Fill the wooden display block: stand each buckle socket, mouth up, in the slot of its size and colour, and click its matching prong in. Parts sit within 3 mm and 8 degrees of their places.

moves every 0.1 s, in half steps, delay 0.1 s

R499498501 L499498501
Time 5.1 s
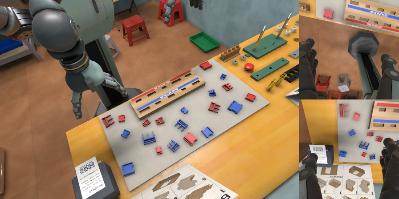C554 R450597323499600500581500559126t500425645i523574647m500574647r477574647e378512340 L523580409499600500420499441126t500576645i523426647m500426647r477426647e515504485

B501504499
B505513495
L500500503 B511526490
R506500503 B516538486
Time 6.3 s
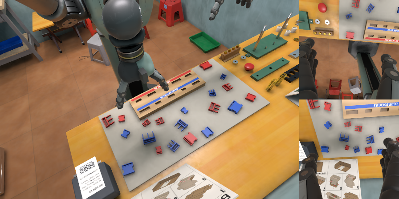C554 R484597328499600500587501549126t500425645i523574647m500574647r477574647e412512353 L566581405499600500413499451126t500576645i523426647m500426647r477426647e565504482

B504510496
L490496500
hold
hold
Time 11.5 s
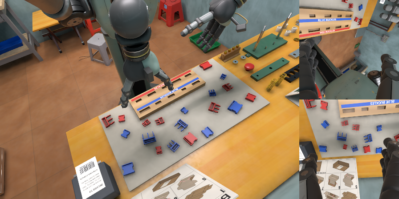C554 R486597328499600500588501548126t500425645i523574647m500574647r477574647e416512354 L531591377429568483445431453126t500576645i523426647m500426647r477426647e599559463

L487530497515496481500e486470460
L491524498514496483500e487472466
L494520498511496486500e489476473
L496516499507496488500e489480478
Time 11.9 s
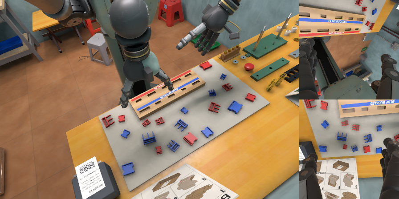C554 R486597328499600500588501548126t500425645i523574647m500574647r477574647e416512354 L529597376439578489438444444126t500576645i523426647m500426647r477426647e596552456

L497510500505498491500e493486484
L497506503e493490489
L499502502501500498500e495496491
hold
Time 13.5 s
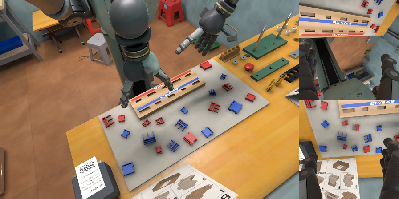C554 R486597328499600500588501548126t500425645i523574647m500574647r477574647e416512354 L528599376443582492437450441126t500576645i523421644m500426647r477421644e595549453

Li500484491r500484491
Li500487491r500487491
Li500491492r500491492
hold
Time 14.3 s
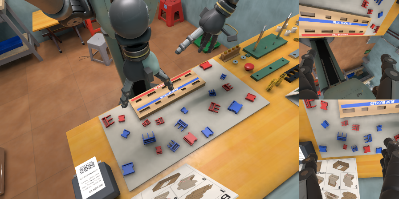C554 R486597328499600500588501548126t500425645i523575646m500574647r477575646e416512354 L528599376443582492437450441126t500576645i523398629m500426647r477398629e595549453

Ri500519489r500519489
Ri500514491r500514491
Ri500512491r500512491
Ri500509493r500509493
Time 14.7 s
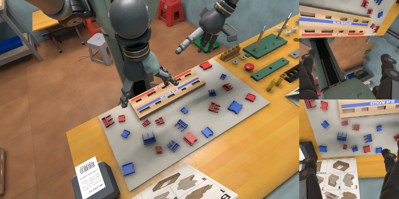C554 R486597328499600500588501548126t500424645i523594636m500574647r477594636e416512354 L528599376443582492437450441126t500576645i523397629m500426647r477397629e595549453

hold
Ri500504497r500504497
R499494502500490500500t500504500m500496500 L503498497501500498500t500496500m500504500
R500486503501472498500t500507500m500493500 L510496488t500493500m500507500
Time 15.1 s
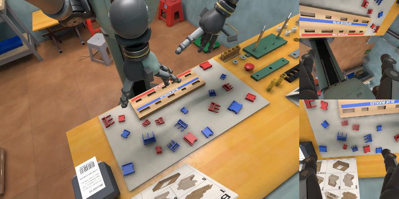C554 R486597328499600500587501549126t500424645i523602629m500574647r477602629e416512354 L528599376443582492436450441126t500575645i523397629m500426647r477397629e595549453

R505486507502450494500t500510500m500490500 L507508475501498493500t500490500m500510500e485474477
R510494510504432485500t500511500m500490500 L499530466501498486500t500489500m500511500e478472461
R513504513505420478500t500510500m500490500 L489546460502498478500t500491500m500511500
R514516511504414473500t500508500m500489500 L483556458503498474500t500492500m500511500
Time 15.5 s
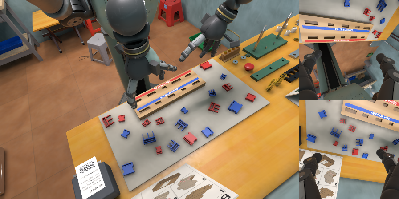C554 R488595330506600504560494580108t500436645i523603629m500562647r477603629e414511355 L530604370449586493434455440108t500564646i523397629m500438647r477397629e592545448

R513526513500410469500t500506499m500489499e454522481 L481564456506498471500t500494500m500511500
R513530513496408463500t500506499m500489499 L478568457505498468500t500494500m500511500
R514530514492412460500t500506500m500489500e447548467 L479568460504498470500t500494499m500511498e438476421
R514532514488412457500t500507500m500489500 L480570461502498468500t500493499m500511493e431480420
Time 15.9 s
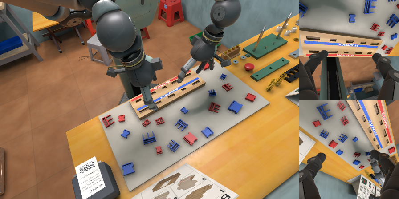C554 R492601332524596514493488599088t500443645i523603629m500549646r477603629e404515352 L526619360469595496426473438088t500557646i523397629m500451647r477397629e583543432

R511532512484418456500t500508500m500489500 L481568464502496468500t500492499m500511489e431498423
R512532510481422456500t500509500m500488500e457558473 L481570469503498471500t500491500m500511486
R512530510480430458500t500509499m500488500e465558474 L484566472503498474500t500491497m500510490
R512526510481444464500t500509500m500488500 L488562477502498476500t500491493m500510494
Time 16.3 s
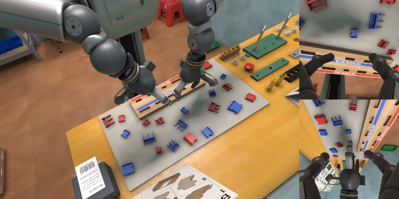C554 R495608335543587523437510577067t500451645i523603629m500536646r477603629e394527346 L522634352490600499423492436065t500549645i523397629m500466634r477397629e569542415

R511522512486464476500t500509500m500488500 L491556485501500483500t500491490m500504498
R510516510494484488500t500509500m500488500 L495546493499500492500t500491488m500503499
R508510509t500510500m500495500 L498530499t500490489m500504500
Rt500511500m500495500 Lt500490493
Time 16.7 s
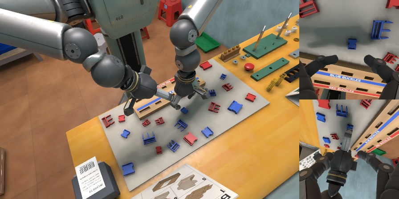C554 R498613336550582528424526559044t500460645i523603629m500522647r477603629e390533343 L521646349501600501424501436046t500537634i523397629m500473631r477397629e559546406

R502500504t500512500 L500500503t500492496
Rt500512500 Lt500499502
Rt500506500 Lt500500502i500502501m500510496r500502501
Rt500509497i500498502m500486495r500498502 Lt500497501i500500499m500500499r500500499
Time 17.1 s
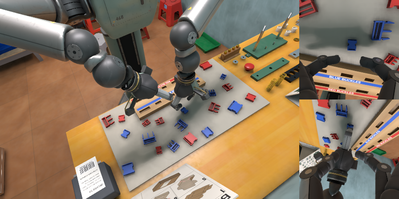C554 R498613337550582528424526560029t500473645i523603629m500519647r477603629e390534343 L521646349501600500424501436035t500529629i523398629m500476631r477398629e559547406

Rt500502500i500499500m500499500r500499500 Lt500496499i500499499m500499500r500499499
R502496504t500504500m500502501 L503498503m500495502
Rt500506499i500499500m500495499r500499500
Rt500515495i500499501m500481491r500499501
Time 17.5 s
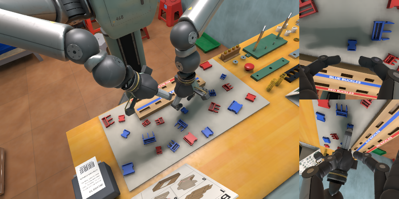C554 R498613337550582528424526560022t500477645i523599632m500517646r477599632e390534343 L521646348501600500424501436032t500527629i523397629m500477630r477397629e559547406

Rt500501501i500504496m500503501r500504496
Ri500504496r500504496
hold
Rt500497501i500504496r500504496
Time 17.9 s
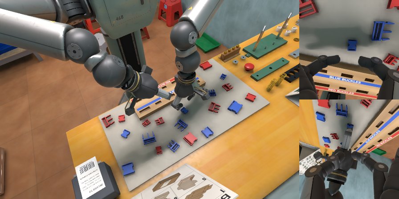C554 R498613337550582528424526560016t500481644i523598633m500515646r477598633e391533343 L521646348501600500424501435032t500526629i523397629m500476631r477397629e559547406

Ri500504496r500504496
Rm500501500
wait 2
Ri500504496r500504496 L501514496
L500530490
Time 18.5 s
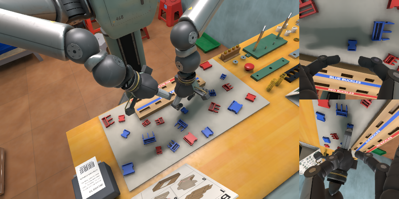C554 R498613337550582528424526560021t500480645i523597634m500519647r477597634e391533343 L521647348501600500424500435032t500526629i523397629m500476631r477397629e559547406

L502536488500498500500
L502536488
Ri500504497r500504497 L499534494499500502500
L500532500499500502500
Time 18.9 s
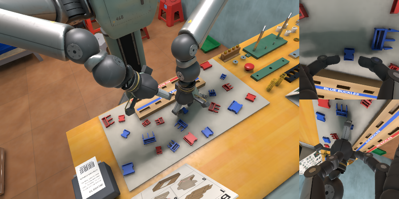C554 R498613337550582528424526560021t500480645i523597634m500519647r477597634e391533343 L521655345500600500424501435032t500526629i523397629m500476631r477397629e557552403

L502524504
Ri500504496r500504496 L500514503t500498500m500502500
Lt500494500m500505500
Ri500504497r500504497 Lt500491500m500509500
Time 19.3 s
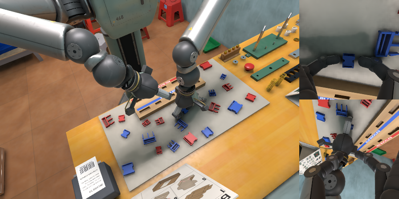C554 R498613337550582528424526560021t500480645i523600632m500519647r477600632e390533343 L521660345500600500424500435031t500525629i523397629m500477631r477397629e557556402

Lt500491500m500505500
Lt500497500m500505500
Rr500501499 Lt500503499m500502499
L502498504t500500498i500504503m500508496r500504503
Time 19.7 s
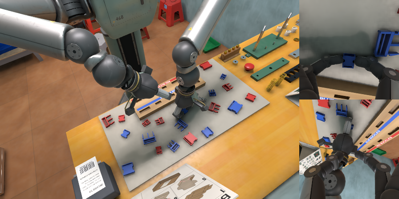C554 R498613337550582528424526560021t500480645i523603629m500519647r477603629e390533343 L521659345500600500424500435019t500519630i523397629m500482631r477397629e557556402

L500496503t500496496i500506505m500513493r500506505
L500494503t500493496i500506505m500513493r500506505
L500490503t500491496i500506505m500513494r500506505
L502486504i500506505r500506505
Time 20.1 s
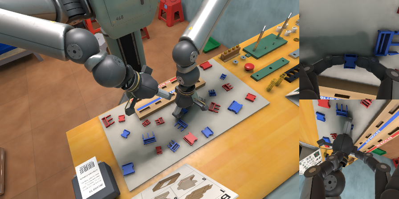C554 R498613337550582528424526560021t500480645i523603629m500519647r477602629e391533343 L521659345500600500424500435017t500520628i523403633m500485629r477403633e557556403

L508482506i500507505r500507505
L515480510500498500500i500507504r500507504
L521478512500494500500i500507504r500507504
L524474515500484500500i500507504r500507504
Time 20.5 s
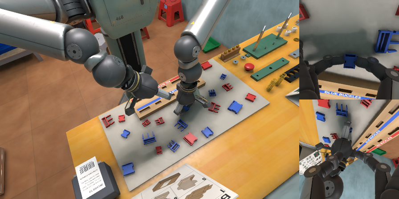C554 R498613337550582528424526560021t500480645i523603629m500519647r477602629e391533343 L523655346500600500425500434017t500519628i523411639m500485630r477411639e558553404

L525472517500458500500i500507504r500507504
L526470519499434502500i500507504r500507504
L530468520499420504500e533486529
L534464522497412510500i500504502r500504502e541480538
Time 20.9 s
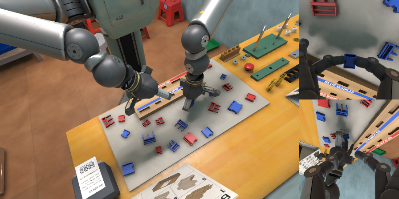C554 R498613337550582528424526560021t500480645i523603629m500519647r477602629e390533343 L529649350499600500453499412017t500519628i523418643m500485630r477418643e564552408

L535460521497408513500
L535460523499404517500
L537462525501402521500
L538460523503400525500e552500563
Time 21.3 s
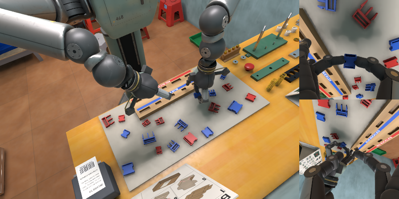C554 R498613337550582528424526560021t500480645i523603629m500519647r477602629e390533343 L536641354490599495522497402017t500519628i523421645m500485630r477421645e575550419

L538456523506398528500e550496569
L534454525509398530500e547508569
L532454524513398534500e546518571
L529452521518398538500
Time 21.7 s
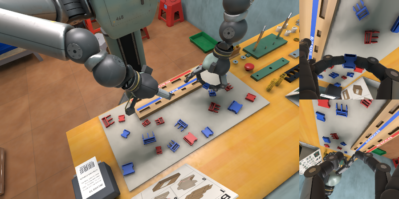C554 R498613337550582528424526560021t500480645i523603629m500519647r477602629e390534343 L544632358476596487582513445016t500519628i523421645m500485630r477421645e587551434

L511454514521398540500
L489460504524400543500
L466478491530404545500
L453498482532408546500
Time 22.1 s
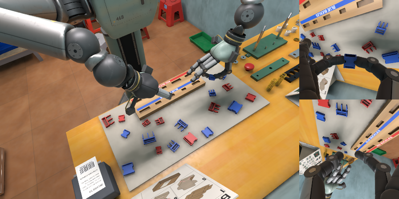C554 R498613337550582528424526560021t500480645i523603629m500519647r477602629e390534343 L545623360460589478588544519016t500519628i523421645m500485630r477421645e594557446

L448510478535410549500
R499496502498500499500 L451512478538416552500
R500482503495492496500 L455512479541420551500
R503470505488480493500 L458512482542424550500
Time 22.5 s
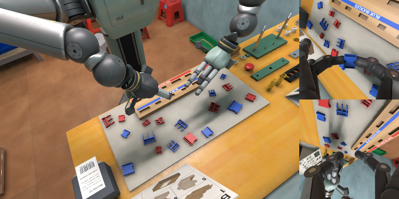C554 R498613337550582527424527559021t500480645i523603629m500519647r477602629e390534343 L534625355445579471536553577016t500519628i523421645m500485630r477421645e595568447

R525480517473456486500 L460510483545430549500
R547500528456432477500 L461510484543436548500
R557518531447418473500e556500489 L467512483545440547500
R553528530446416471500e554504490 L470512486541448544500
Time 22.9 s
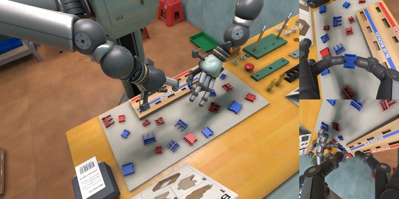C554 R505610340550582527413547517021t500480645i523603629m500519647r477602629e395530344 L525627350435568465476526594016t500519628i523421645m500485630r477421645e595580447

R541532526456428475500e549502494 L472508487529464534500
R529528518467448481500e539508493 L474506491514482521500
R514516511480472489500e519512492 L484502495504492511500
hold
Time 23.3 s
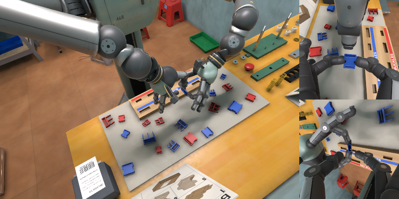C554 R514617345550582527427557462021t500480645i523603629m500519647r477602629e405531342 L520629348430560462452500588016t500519628i523421645m500485630r477421645e593588447

hold
hold
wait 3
R497498500 L496498502
hold
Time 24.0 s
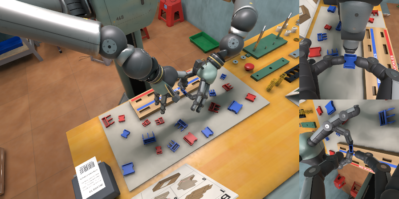C554 R514617345550582527428557461021t500480645i523603629m500519647r477602629e405531342 L520629347429559461452500588016t500519628i523421645m500485630r477421645e593588447

hold
hold
R507518511495502509500
R516536518492504516500
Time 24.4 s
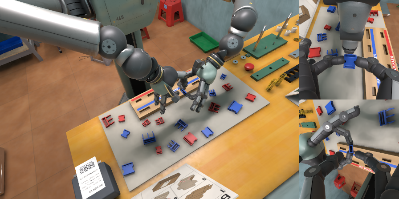C554 R514617345550582527428557461021t500480645i523603629m500519647r477602629e405531342 L520629347429559461452500588016t500519628i523421645m500485630r477421645e593588447

R519534518494502513500
R513522513
R505512507
R500506503t500502500m500498500
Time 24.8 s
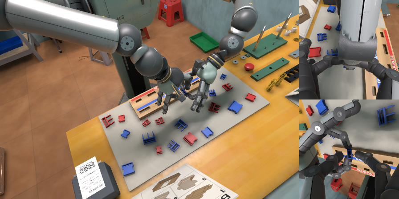C554 R517624348543587523423549460021t500480645i523603629m500519647r477602629e414531342 L520629347429559461452500588016t500519628i523421645m500485630r477421645e593588447

R499504502t500505500m500494500
R500502503
Rt500505500m500494500
Rt500505500m500494500
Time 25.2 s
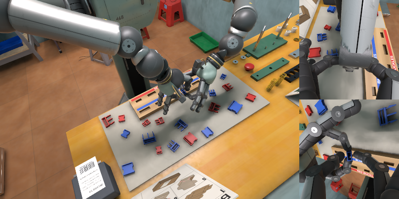C554 R517625348544587523423549460014t500483645i523603629m500515647r477602629e415532342 L520629347429559461452500588016t500519628i523421645m500485630r477421645e593588447

Rt500505500m500494500
Rt500505500m500499499
Rt500501500i500499501m500496499
Rt500512494i500496503m500479489r500497502 Lt500494498i500501500m500511495r500501500
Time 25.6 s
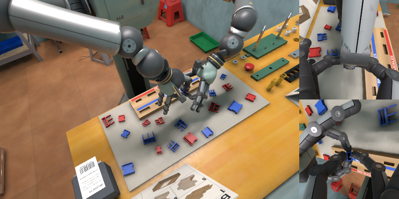C554 R517625348544587523423549460007t500487645i523603629m500512648r477602629e415532342 L520629347429559461452500588016t500519628i523421645m500485630r477421645e593588447

Rt500523487i500494505m500463477r500494505 L499498502t500498499m500504498
R499496502t500530481i500494505m500454465r500494505 L500496503t500501500i500499500m500500501r500499500
R497498500i500494505m500456466r500494505 L505492504i500499500m500499500r500499500
R493500499500502500500i500494505m500456466r500494505 L512488507t500501500
